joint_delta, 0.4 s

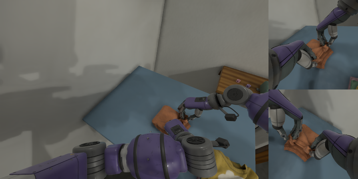R joints 76 58 -75 93 101 -49 -42, 459 -193 41, -13 5 -99, 43 90 -1, 10, tips 15 36 123, 22 60 125, 4 62 125, -14 63 123. L joints 51 -3 -77 101 -13 -106 105, 370 -144 43, 12 -25 -96, -89 -46 0, 12, tips 15 -35 125, 22 -61 126, 4 -61 126, -13 -62 123. Torso joints 460. Base. Head 8 48. Camera 151 11 545, 66 9 -74, 14 -99 0

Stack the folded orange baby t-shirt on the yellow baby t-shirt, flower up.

R499506500500504495495528t500484501i500513500m500511500r501510499 L524502476499535495536526t500514500i498488499m500488499r501489499 B500500500
